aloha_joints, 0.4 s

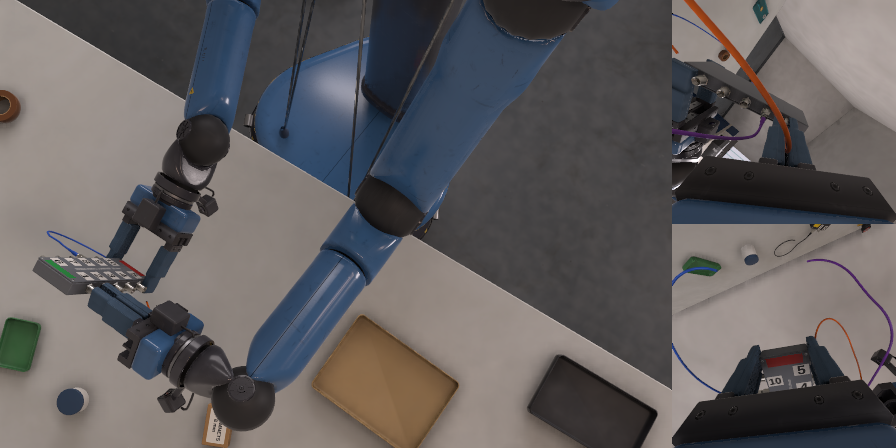R joints -30 -3 101 -48 -29 59, 589 -18 276, 97 14 -21, -10 98 19, 60. L joints 2 29 82 79 -90 -127, 618 16 418, 10 -98 -18, 54 -10 84, 7. Torso joints 816. Base. Camera 461 270 1326, -11 -9 -99, -62 78 0
[0.036, 0.501, 1.435, 1.378, -1.578, -2.219, 0.08, -0.518, -0.056, 1.764, -0.830, -0.510, 1.036, 0.63, 0.816, 0.000, 0.000, 0.000]

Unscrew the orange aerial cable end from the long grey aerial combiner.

[0.035, 0.499, 1.443, 1.374, -1.577, -1.375, 0.00, -0.519, -0.057, 1.763, -0.843, -0.505, 1.046, 0.53, 0.816, 0.000, 0.000, 0.000]
